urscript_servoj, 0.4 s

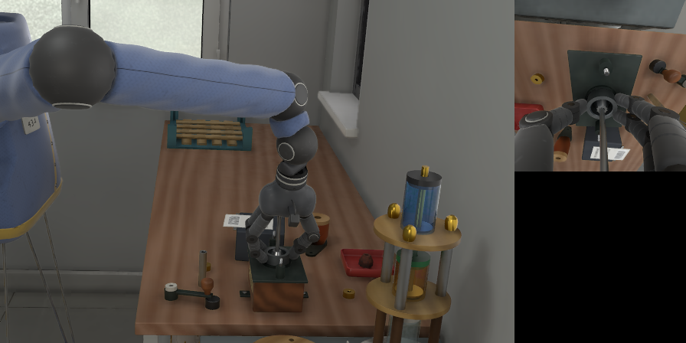R joints 121 50 -123 105 -64 29 -40, 736 -287 104, -7 30 -95, -99 -12 3, 42, tips 0 -32 176, 15 33 178, -15 33 178. Torso joints 531. Base. Camera 703 -1702 737, -1 95 -31, 100 3 6
servoj([2.1036, 0.8757, -2.1465, 1.8409, -1.1180, 0.5066, -0.7012])
rq_move(184)
set_thumb([0.000, -0.032, 0.176])
set_index([0.015, 0.033, 0.178])
set_middle([-0.015, 0.033, 0.178])
set_torso([0.531])
set_base([0.000, 0.000, 0.0000])

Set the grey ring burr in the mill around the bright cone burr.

servoj([2.1026, 0.8771, -2.1461, 1.8410, -1.1172, 0.5047, -0.7019])
rq_move(191)
set_thumb([0.000, -0.033, 0.176])
set_index([0.015, 0.034, 0.178])
set_middle([-0.015, 0.034, 0.178])
set_base([0.000, 0.000, 0.0002])
